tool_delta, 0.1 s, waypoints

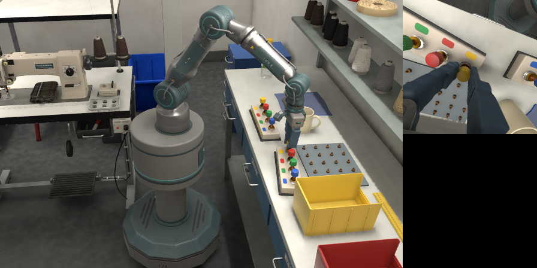R 345 946 1343, -1 100 0, -13 0 99, 24. Camera 1025, 0 56 83, 100 0 0

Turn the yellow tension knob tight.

R493498499500499560491
